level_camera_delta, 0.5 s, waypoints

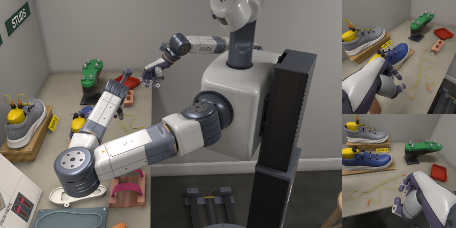R -95 717 1303, -14 88 -46, -87 11 48, 8, tips 18 30 106, 18 63 108, 6 43 74, -10 41 66, -22 39 60. L -209 718 1093, 30 88 36, 87 -10 -47, 4, tips 15 -33 124, 16 -60 125, 6 -44 74, -10 -40 66, -22 -39 60. Base. Camera 870, -1 54 84, 100 1 0

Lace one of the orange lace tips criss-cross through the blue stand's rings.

R500499499500500500501t500500500i500500500m500500501r500500500l500500500 L501500499501500499501t500500500i500500501m500500500l500500500 B566388651
